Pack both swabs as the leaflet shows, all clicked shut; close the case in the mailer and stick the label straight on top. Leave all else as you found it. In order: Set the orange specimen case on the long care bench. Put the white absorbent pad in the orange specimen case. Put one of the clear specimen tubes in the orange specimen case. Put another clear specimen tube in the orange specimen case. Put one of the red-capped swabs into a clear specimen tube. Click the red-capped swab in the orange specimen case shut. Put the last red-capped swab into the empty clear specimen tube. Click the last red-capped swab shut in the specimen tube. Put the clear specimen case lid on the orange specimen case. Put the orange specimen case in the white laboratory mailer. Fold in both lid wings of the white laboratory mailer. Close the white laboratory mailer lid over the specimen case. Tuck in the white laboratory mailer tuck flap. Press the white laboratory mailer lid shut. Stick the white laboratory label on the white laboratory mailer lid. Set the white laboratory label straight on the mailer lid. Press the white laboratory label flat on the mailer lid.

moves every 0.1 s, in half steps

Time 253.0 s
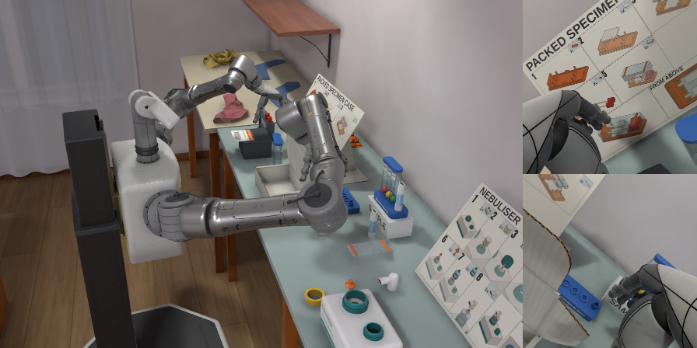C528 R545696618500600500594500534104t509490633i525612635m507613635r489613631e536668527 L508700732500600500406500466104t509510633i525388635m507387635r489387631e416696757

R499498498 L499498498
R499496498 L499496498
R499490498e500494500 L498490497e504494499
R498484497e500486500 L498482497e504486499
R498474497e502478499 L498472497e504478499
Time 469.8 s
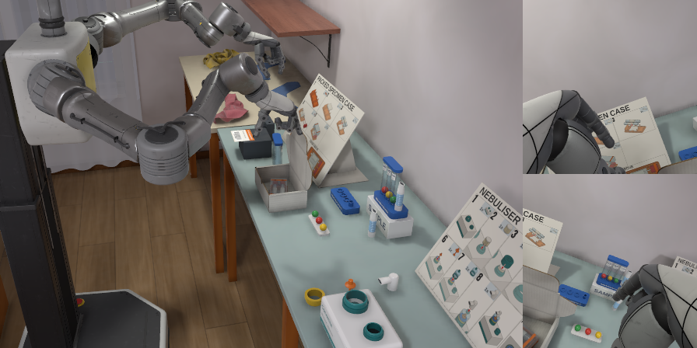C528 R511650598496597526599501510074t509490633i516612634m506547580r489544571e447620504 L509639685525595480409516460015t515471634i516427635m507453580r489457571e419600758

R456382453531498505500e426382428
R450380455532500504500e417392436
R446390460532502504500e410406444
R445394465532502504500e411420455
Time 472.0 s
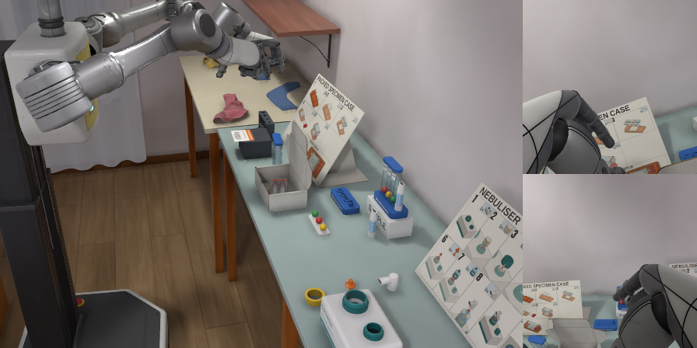C528 R490605584495574567600500507074t509490633i516612634m506547580r489544571e408583481 L509639685525595480410516460015t515471634i516427635m507453580r489457571e419600758

L500522507491502501500e493526510
L502536513485504503500e488544514
L504550522480504502500e478564524
L502562530474504502500e467576526
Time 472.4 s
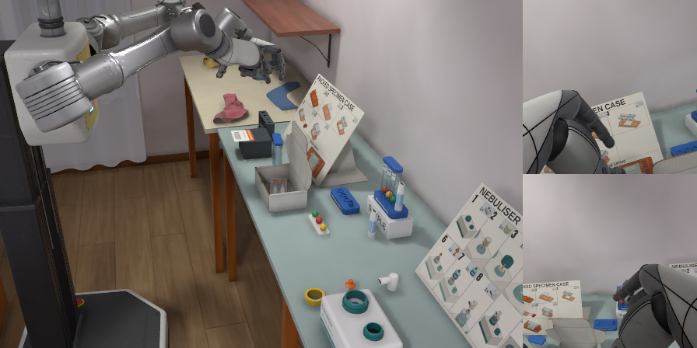C528 R490605584495574567600500507074t509490633i516612634m506547580r489544571e408583481 L510646687523593470408510461015t515471634i516427635m507453580r489457571e416608761

L498570538471504501500e455582530
L492572547470502499500e445584530
L490572554472500498500e438580530
L486568559475500496500e437570526
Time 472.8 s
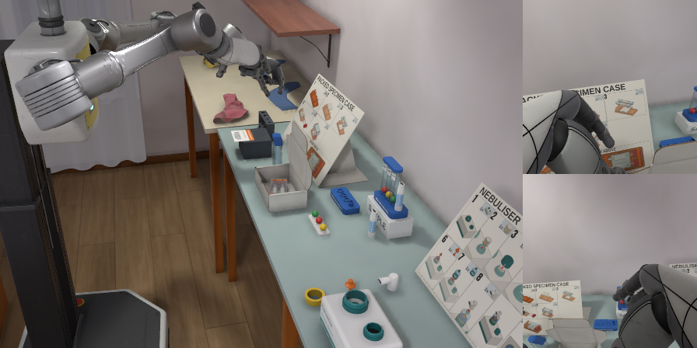C528 R490604584495574567600500507074t509490633i516612634m506547580r489544571e408582481 L509660695522585452408502462015t515471634i516427635m507453580r489457571e405624767

L482564560476498495500e435566522
L479552557481498494500e438556517
L480544551485496493500e449544512
L484532539489496495500e461532508
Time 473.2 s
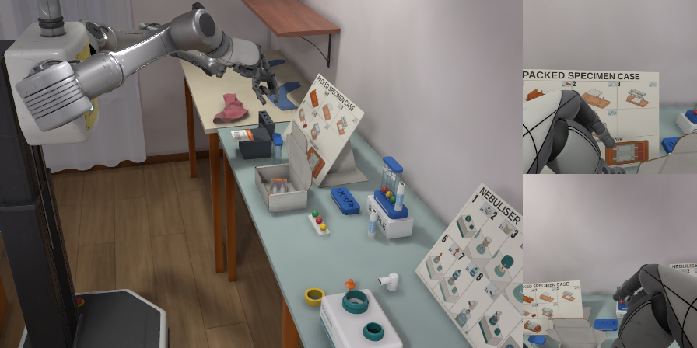C528 R489604584495574567600500507074t509490633i516612634m506547580r489544571e408583481 L506672707526576441408500460015t515471634i516427635m507453580r489457571e392635771

L488520524493498497500e475524503
L493508510e490512500
hold
hold
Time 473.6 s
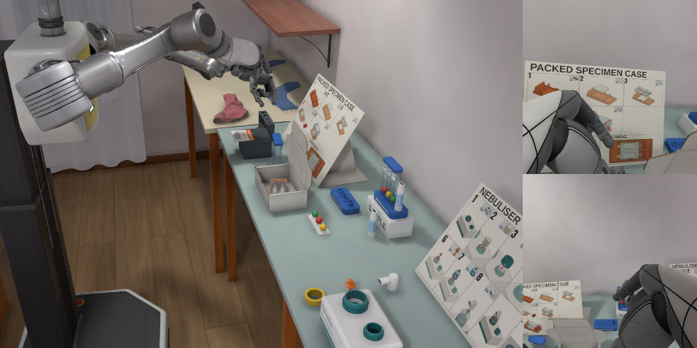C528 R489604584495574567600500507074t509490633i516612634m506547580r489544571e408583481 L504674710527574439409500460015t515471634i516427635m507453580r489457571e388638772

hold
R507504507t500503501i500499500 L506506491t500499500i500501500
R524512517t501506501i500496501 L516516478
R548524532t501509501i500493501 L532532462
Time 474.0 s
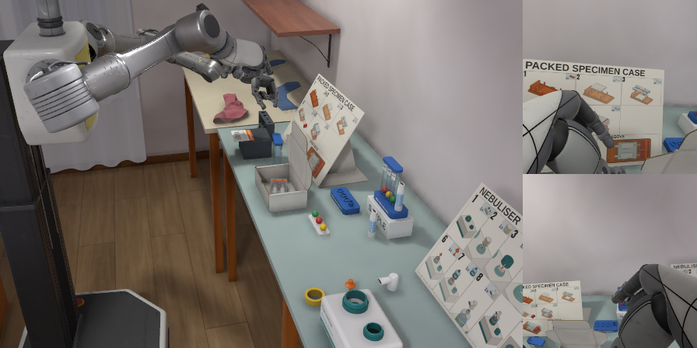C528 R493606587495574567600500507066t509494634i516606636m506547580r489544571e411584482 L507677707527574439409500460014t515471634i516428636m507453580r489457571e390640770

R568534542t502510500i500493500 L543544450
R578540550t502509500i500495499 L548550441
R577544553t502509499i500496498 L547546442
R569554549t502509500i500495499 L533534457
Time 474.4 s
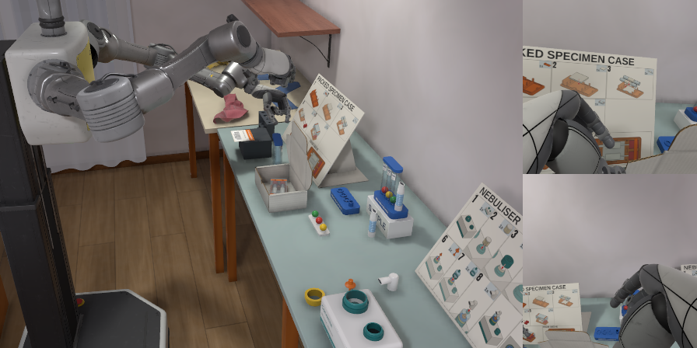C528 R509615597494574567600501507050t511506634i516598636m506547580r489544571e429592490 L517687696526574439408499460014t515470634i516428636m507453580r489457571e401651761

R558566542t502510500i500493500 L519522472
R545582534t502511500i500491500 L507508485
R537594528t502510500i500490500
R535600524t502509500i500489500e536562526 L497498500
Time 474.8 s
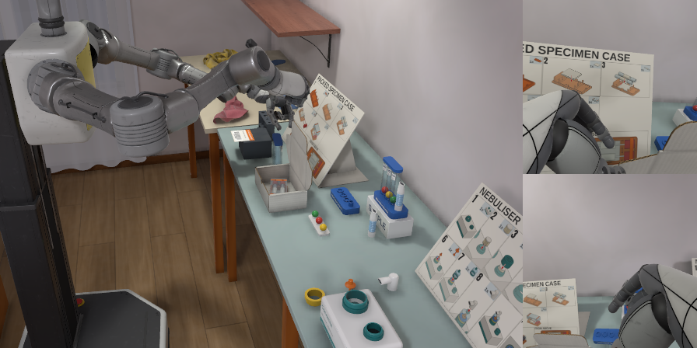C528 R519633604495574567600501507032t513519634i516587636m506547580r489544571e441603497 L519689693527574439409500459014t515470634i516428636m507453580r489457571e404655757

R534602523t501508500i500489500
R532604524t501507500i500489500
R532604524t501506501i500495500
R531604522t500501500i500494500
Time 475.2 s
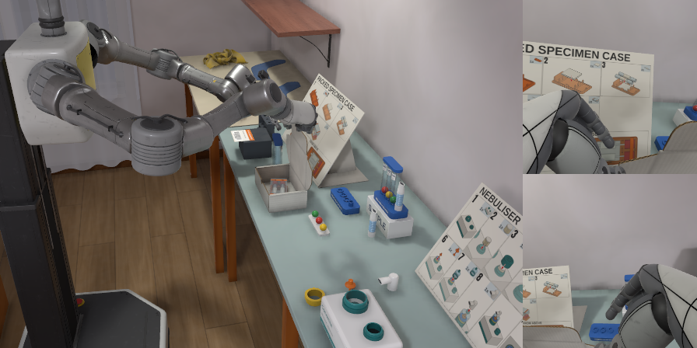C528 R526652609495574567600501507019t515526634i517576636m506547580r489544571e446617503 L519689693527574439409500459014t515470634i516428636m507453580r489457571e404655757

R531602522t500502500
R532602521t500503499i500495499e523570542
R534602523t501513497i501488497m500500497r500500498e524564547
R531598522t500501500i499499500m500501500r500500501 Le509494499
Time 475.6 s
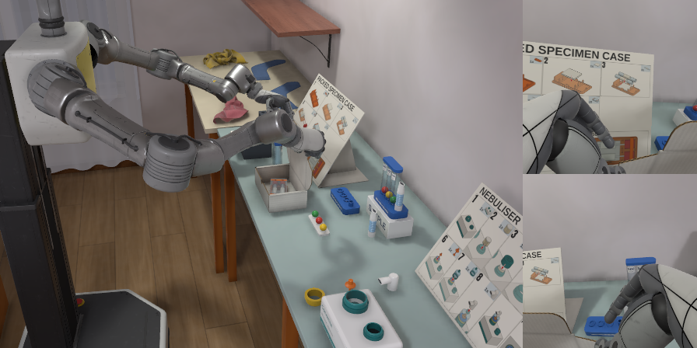C528 R534676614495574567600501507007t516534633i517567634m507547579r489544570e451631511 L519689693527574439409500459014t515470634i516428636m507453580r489457571e404655757

R527588520t500503499i500496499m500501500r500500501
R519568513t499495501i499505501m500500502
R513544508
R505520504t499497501
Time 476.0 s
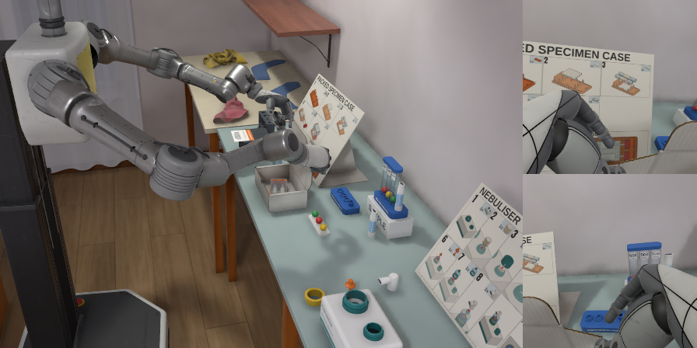C528 R538689617495574567600500507012t515530634i517571635m507547580r489544571e453640517 L519689693527574439409500459014t515470634i516428636m507453580r489457571e404654757

R500506500499500498500
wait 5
R499498498
hold
hold
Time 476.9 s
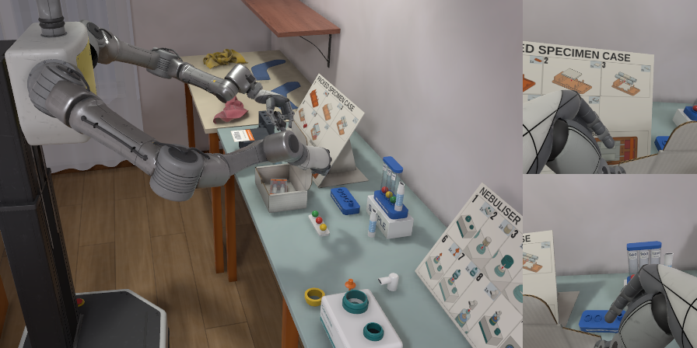C528 R538689617495575566600500507013t515529634i516571635m507547580r489544571e453641518 L519689693527574439409500459014t515470634i516428636m507453580r489457571e404654757

hold
R498502504 L500502497
R499508508 L503508490
R498514514 L506514484
R499520516 L508520480
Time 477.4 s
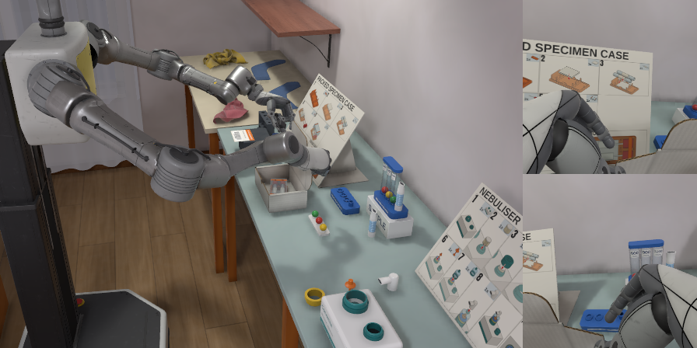C528 R538691618495575566600500507013t515529634i516571635m507547580r489544571e453642519 L520691691527574439409500460014t515470634i516428636m507453580r489457571e405656756

R498522518 L508522480
R496522522 L506522478
R495522521 L505522479
R494520519 L503520480
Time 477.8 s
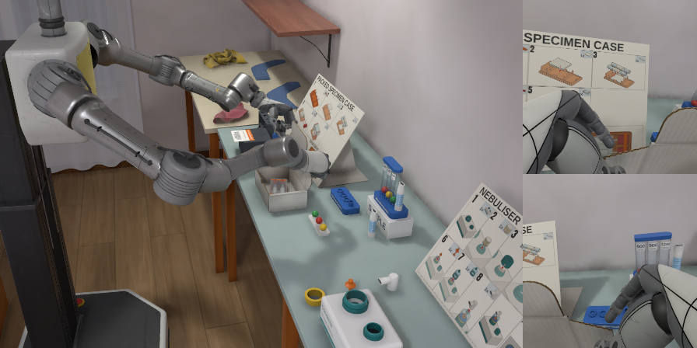C528 R538696623495575566600500507013t515529634i516571635m507547580r489544571e454647523 L522696687527574439409500460014t515470634i516428636m507453580r489457571e407660752

R497512512 L503514488
R499506508 L501508492
R498502504
hold
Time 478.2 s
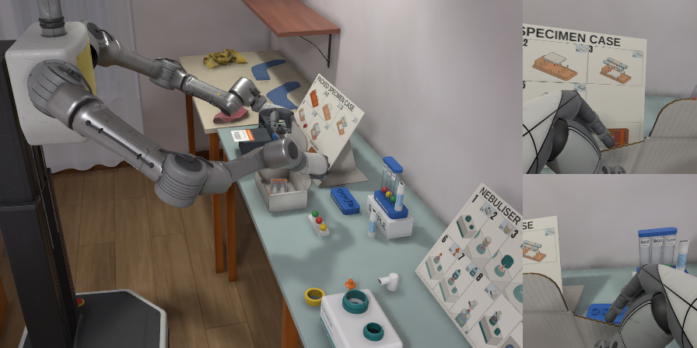C528 R538699625495575566600500507013t515529634i516571635m507547580r489544571e454649525 L523699685527574439409500460014t515470634i516428636m507453580r489457571e408662750

L497498500
hold
Rt500502500 Lt500498500i500502500
Rt501505500i500497500 Lt501495500i500505500
Lt501495500i500505500
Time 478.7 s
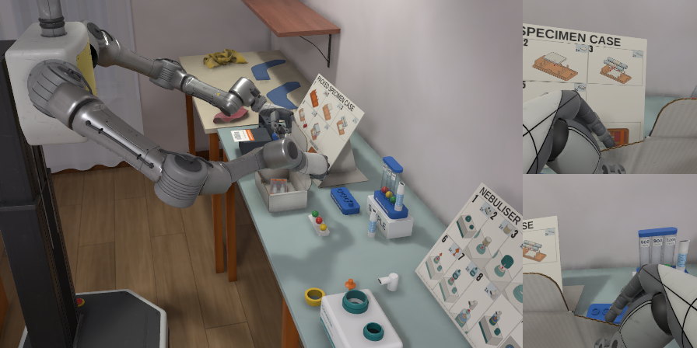C528 R538699625495575566600500507010t516532634i517570635m507547580r489544571e454649525 L523699685527574439409500459010t516467634i516431636m507453580r489457571e408662750

Rt501504500i500496500 Lt501495500i501506500
Rt500503500i500496500 Lt501496500i501506500
Rt500503500i500496500 Lt501496500i501506500
Rt500503500i500496500 Lt501496500i500506500
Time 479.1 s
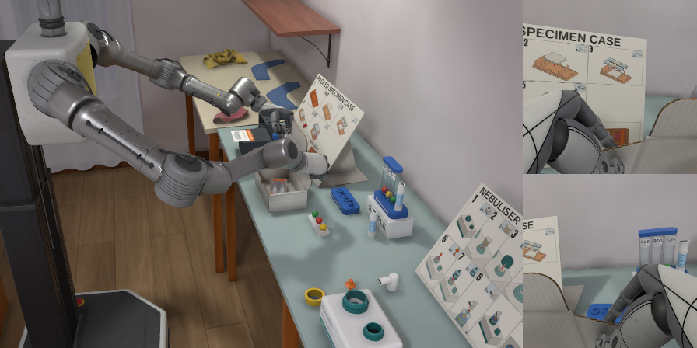C528 R538699625495575566600500507003t516536634i517565635m507547580r489544571e454649525 L523699685527574439409500459000t516462634i518438636m507453580r489457571e408662750

Rt500503500i500496500 Lt501496500i500506500
Rt500503500i500496500 Lt501496500i501506500
Rt501503500i501496500 Lt501495500i501505499
Rt501504500i501496500 Lt500499499i500503499
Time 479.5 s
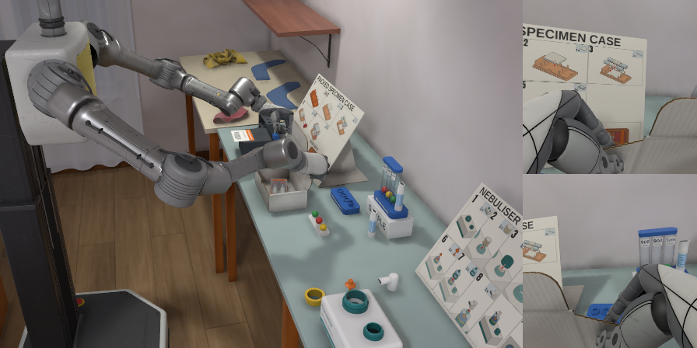C528 R538698625495575566600500507000t517540634i518560635m507547580r489544571e454649525 L523699685527574439409500459000t517459635i518443636m507453580r489457571e408662750

Ri501496500 Lt501493497i501508497m500500499r500500499
Rt500504500i500496500 Lt501487495i502514495m500500496r500500497
Rt500502499i500498499 Lt501483494i503518493
Rt501508497i501492496m500500498r500500498 Lt501483494i503517493m500500496r500500497
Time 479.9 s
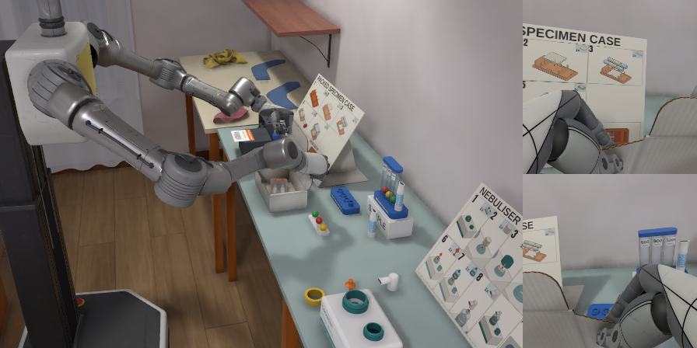C528 R538698625495575566600500507000t517542634i518558636m507547580r489544571e454649525 L523699685527574439409500459000t517458634i518444636m507453577r489457568e408662749

Rt501514494i502486493m500500496r500500497 Lt501483494m500500497r500500497
Rt502516494i503485494r500500497 Lt501483494m500500497r500500497
Rt501515494m500500497r500500497 Lt502483494m500500497r500500497
Rt501515494m500500497r500500497 Lt501483494m500500497r500499497
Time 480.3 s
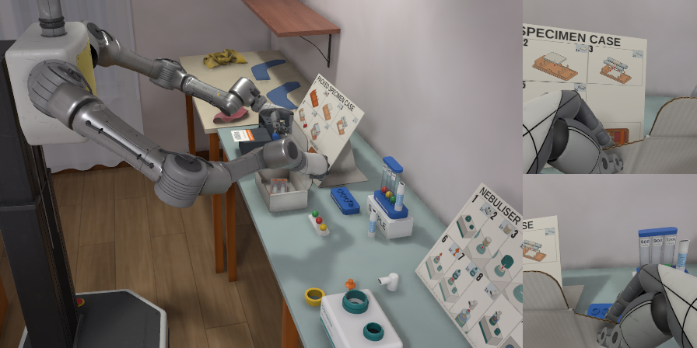C528 R538699625495575566600500507000t517543633i519557635m507547576r489544567e454649525 L523699685527574439409500459000t517458634i518445635m507453573r489456565e408662750

R497498500t501514495m500500497r500500497 Lt501483494m500500497r500499497
Rt501514495m500500497r500500497 Lt501483494m500500497r500499497
Rt501514495m500500497r500501497 L497498500500498500500t502483494m500499497r500499498
R494498499500506500500t501514495m500500497r500501497 L496498498500494500500t502484494
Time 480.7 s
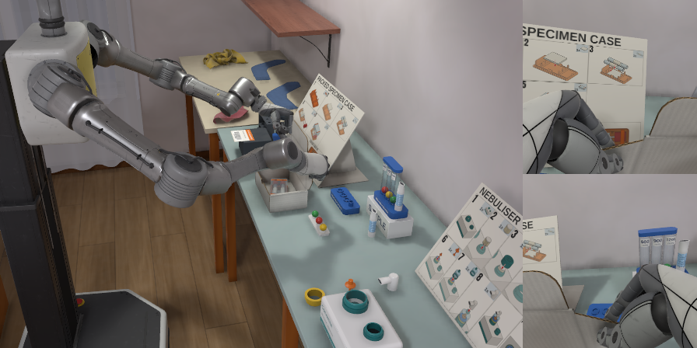C528 R538699625495575566600500507000t517543633i519557635m507547572r489544564e454650525 L523699685528574439409500459000t517458634i518444636m507452569r489455561e408663749

R492498499500512500500t501514495m500500497r500501497 L493498497500488500500t502484494m500499498r500498499
R487498499500520500500t501514495m500500497r500501498 L489498495500478500500t502484494m500499499
R484498502500528500500t501514495m500501498r500501498 L485498493500470500500t502484494
R481498501502536499500t501514495m500501498r500501499 L484498492500466500500t502484494e494544465
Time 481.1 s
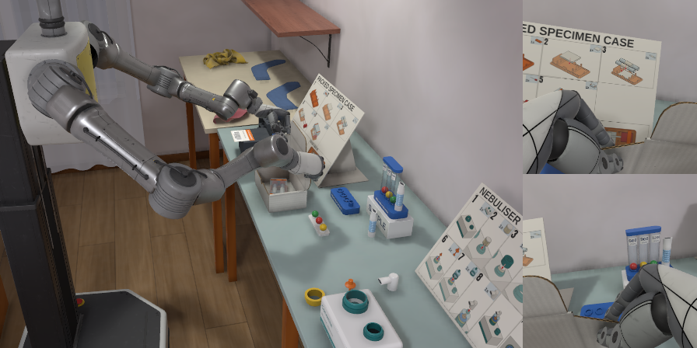C528 R537699625504575566600500494000t517543634i520557635m507547569r489545561e450657526 L522699685535575443416500446000t517458634i518444636m507451568r489453560e406669746

R481498501502538499500t502514495m500501499r500501499 L485498489500462500500t502484494e500542458
R481500504502540499500 L485500486500460500500t502484494e505542452
R482500506500540500500 L485500486500460500500t502484494
R481500508500538500500e490540544 L487500485502462499500t501484494
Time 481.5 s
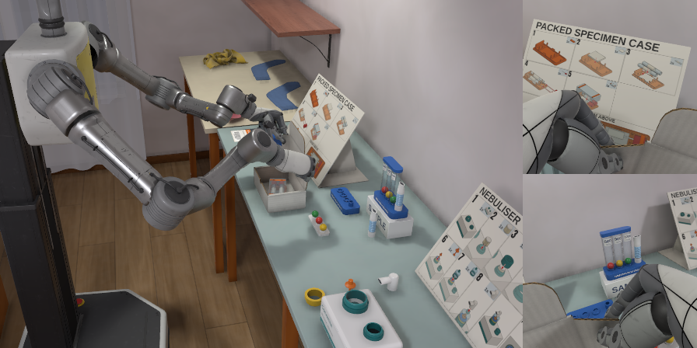C528 R534699624525575562593500463000t517544633i520558635m507548568r489546560e444669531 L519699684551575457436499423000t517458634i518444636m507451568r489453560e405677738

R481498511499538498500e493534549 L487498482502462499500t501484494
R479498515499536498500e496532552 L488498477500464500500t501484494
R478500521502530499500 L489498471499468498500t501485494
R477500529502520499500 L491498464499478498500t501486495
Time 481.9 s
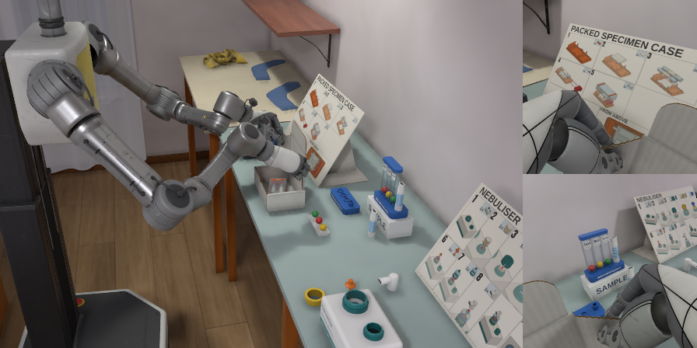C528 R531699626539574554581500442000t518545633i519559636m507548568r489546560e442676539 L517699681560574471456500410000t517456634i518443636m507451568r489453560e408683726

R476500535500512500500t501511496i501483493 L495500459500488500500t501486495
R475500538500506500500 L494500457t501486495
R476504535 L492504459500500500500t501486495
R473510524 L485510466t501486495i504520492
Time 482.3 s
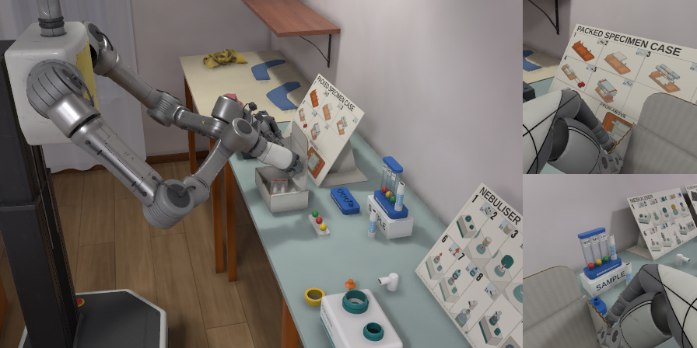C528 R527699631542574552578499438000t517544634i517561636m507548568r489546560e441679546 L516699675562574474461501408000t517457634i517440637m507451568r489453560e410686719

R468516518e494508505 L481516470t501486495e497508490
R467522512 L477522475t501487495e492508496
R467526509 L475526479t500487495i504523491
R469532508500498503500 L476530480t500487495
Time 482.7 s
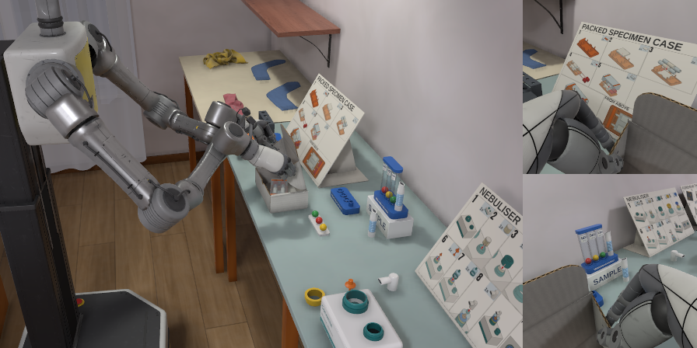C528 R521702630543574551578498437000t517543634i517563636m507548568r489546560e438682545 L510702672562574475462501408000t517458634i520438637m507451568r489453560e407688718

R472534505 L478534484497508502500t500486495
R475536503502500503500 L481536484497512502500t501484494
R478538501502504503500 L482538488498514501500t502483494
R482538498501506502500t501513495 L486538491500516503500
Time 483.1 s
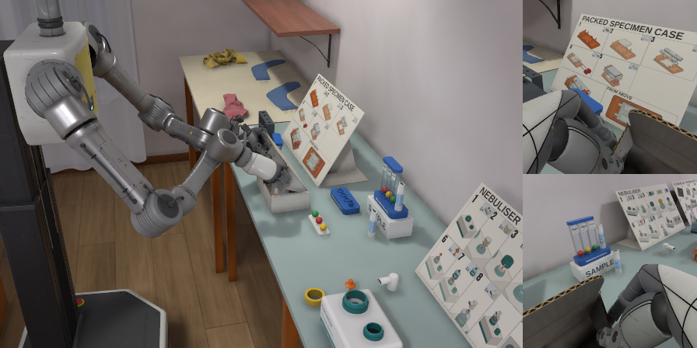C528 R517708629545574550575499434000t517543634i517563637m507548568r489546560e434686545 L506708672562574472458501409000t517459634i523438637m507451568r489453560e402691720

R486532498501506502500t501513495 L488532497500516503500e484498526
R490526497501504502500t501513495i504479492 L490526500497514502500e487494527
R494518499501502502500t501513495 L494520502497512502500t504480493i498522491
R496510501t501514495 L496512501
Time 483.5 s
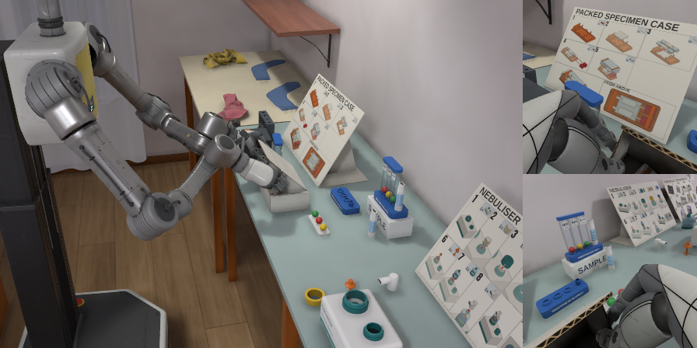C528 R515713628548574548572499430000t517542634i519560636m507548568r489546560e431688546 L505712672560574468452501412001t516462635i520439637m507451568r489453560e399691723

Rt501514495
Rt501515495 L497504500500504503500
Rt502515495
Rt502515495
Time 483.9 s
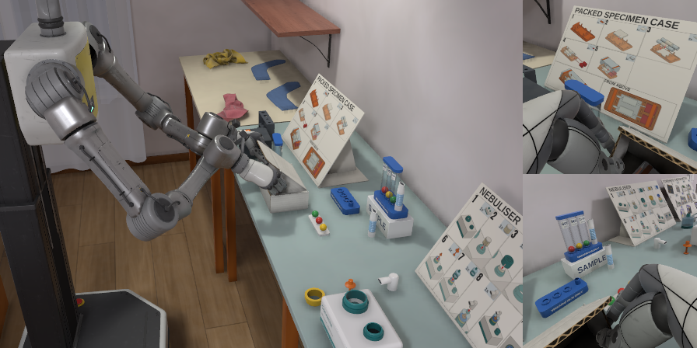C528 R515713628548574548572499430000t517542634i519560636m507548568r489546560e430689546 L504713672559574468452501412000t517461635i519439637m507451568r489453560e398691724

R499502506500500503500t501513495i501483493 Lt503485495i501516495
R499502506500504503500t501511496i501485494 Lt501495499i500505499
R498502504498506501500t501510497i501486495e507498513 Lt500501500i501500500
R496502505500510500500t501509497i502488495e506500518 Li501499500
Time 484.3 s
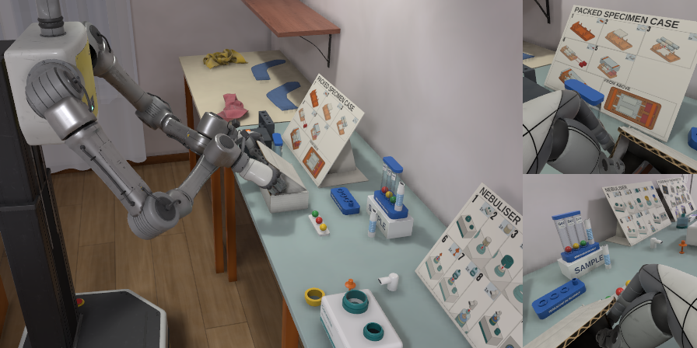C528 R515713628549574546569499427000t517541634i517559635m507548568r489546560e431689547 L504713672559574468451501413002t516463635i518439637m507451568r489453560e398691724

R496500505500512500500t501508497i502489496 Lt500501500
R496500505500508500500t501508497 L499500498498506501500i500498500
R498500504500504500500t501508498i502490497 L499500498500510500500t500501499i500495499
R498500504500502500500t501507498 L499500498500512500500t499504499i499488499m500501504r500501503
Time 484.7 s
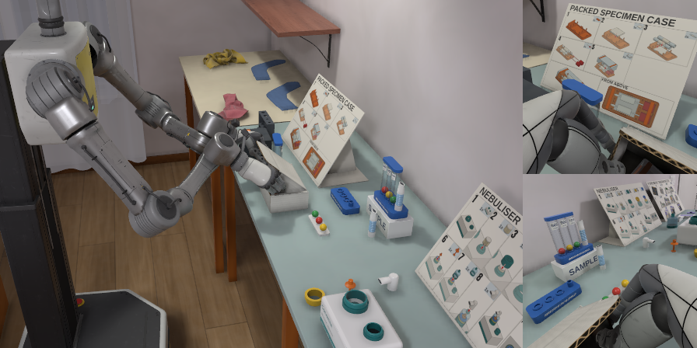C528 R515713628552574543564499423000t517541634i518559636m507548568r489546560e431690550 L504713672557574465448500415005t516465635i518437637m507451568r489453560e398690725

R498500504500504500500t501507498 L500500500500510500500t499508499i499485496m500501506r500501506
R498500504500506500500 L501498502500510500500t498511499i497482496m500501508r500501506
R497500502500508500500t501507498 L501498502500510500500t498510499i498485497m500500505r500501506
R497500502500506503500t501507498i501491497 L498498501500510500500t498510500i499493501m500500506r500502505
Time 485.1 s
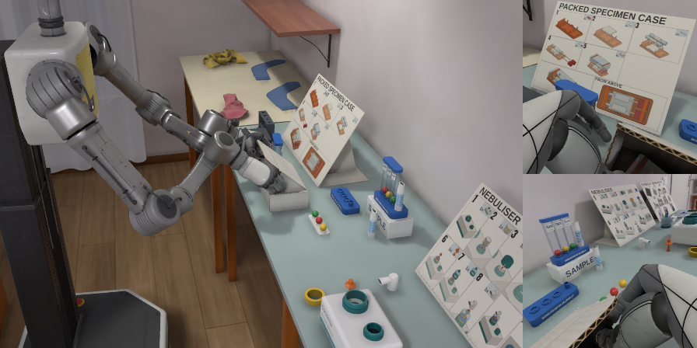C528 R515713628554574540560499420000t517541634i518558636m507548568r489546560e430690553 L505713672554575461442500419026t514477634i516417633m507452576r489455568e397689728

R498500501500504503500t501507498 L497496500499510498500t498510500i500496502
R498500501500502500500 L493494500t498510500i500496502r500501502
L489490498500502500500t498511500i500493501
R498500501500504500500 L482482496t498511500i500491501
